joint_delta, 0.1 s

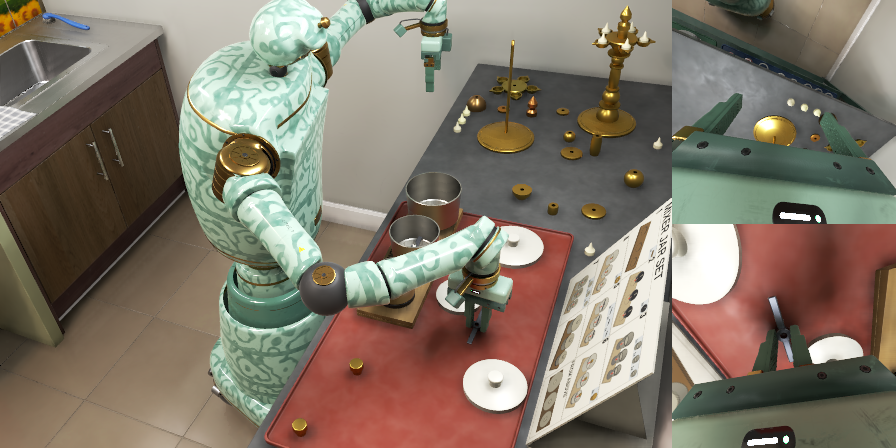R joints 83 47 -69 85 115 -117 -2, 574 -309 28, -1 -1 -100, -97 24 0, 19. L joints 108 83 -73 123 155 -137 95, 385 384 187, 0 0 -100, 0 100 0, 110. Torso joints 231. Base. Camera 628 -1250 1061, -25 73 -63, 96 25 -9

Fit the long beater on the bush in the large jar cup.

R551499479544565454573481 L500500500500499501499500 B500500500
